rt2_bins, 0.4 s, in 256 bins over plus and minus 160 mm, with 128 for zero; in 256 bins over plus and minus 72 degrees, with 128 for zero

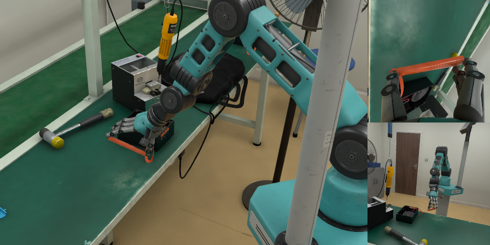R 497 391 845, 40 50 -77, 21 77 61, 102, tips 0 -65 121, 19 67 121, 0 52 124, -19 55 125. Camera -690 643 1657, 80 -28 -53, -31 -95 3

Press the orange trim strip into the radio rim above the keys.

0 157 112 138 152 157 87 45 128 126 128 128 128 128 128 128 128 128 128 128
